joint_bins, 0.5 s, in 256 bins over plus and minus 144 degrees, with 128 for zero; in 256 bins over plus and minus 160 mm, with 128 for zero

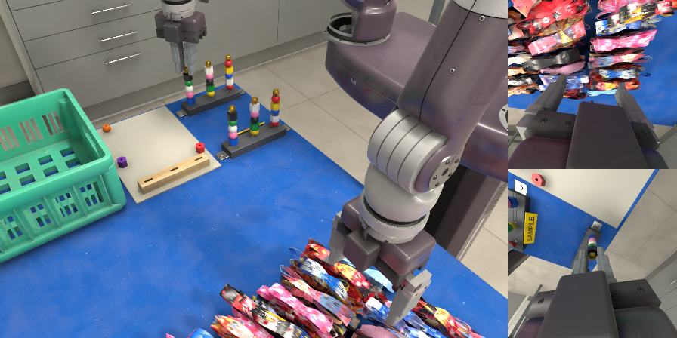R joints 44 15 38 96 0 31 -82, 320 -438 119, 0 0 -100, 61 -79 0, 20. L joints -2 20 25 116 0 19 2, 373 179 107, 0 0 -100, 0 -100 0, 94. Torso joints 765. Base. Camera 650 329 566, -41 -61 -68, -83 56 0

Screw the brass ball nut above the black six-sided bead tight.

128 128 128 128 128 127 75 53 128 128 128 128 128 128 128 255 128 128 128 128
